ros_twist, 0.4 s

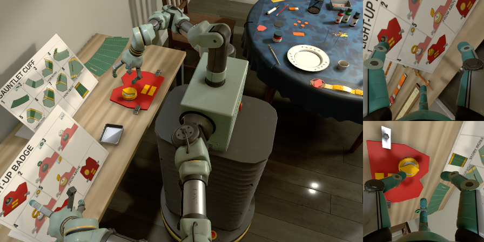R 461 -141 951, 43 8 -90, 88 -28 39, 80, tips 0 -48 147, 42 24 147, -42 24 147. L 370 535 986, 71 -23 -66, -49 -84 -24, 142, tips 0 82 147, 71 -41 147, -71 -41 147. Base. Camera -113 730 1876, 21 -59 -78, -95 -32 -1

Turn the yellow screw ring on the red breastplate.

right_twist: {linear: {x: -0.003, y: 0.000, z: -0.066}, angular: {x: -0.10, y: 0.57, z: 0.00}}
right_gripper: {position: 0.081}
right_thumb: {thumb_x: 0.000, thumb_y: 0.000, thumb_z: 0.000}
right_index: {index_x: 0.000, index_y: 0.000, index_z: 0.000}
right_middle: {middle_x: 0.000, middle_y: 0.000, middle_z: 0.000}
left_twist: {linear: {x: 0.000, y: 0.000, z: 0.000}, angular: {x: 0.00, y: 0.00, z: 0.00}}
left_gripper: {position: 0.142}
left_thumb: {thumb_x: 0.000, thumb_y: 0.000, thumb_z: 0.000}
left_index: {index_x: 0.000, index_y: 0.000, index_z: 0.000}
left_middle: {middle_x: 0.000, middle_y: 0.000, middle_z: 0.000}
cmd_vel: {linear: {x: 0.000, y: 0.000}, angular: {z: 0.000}}
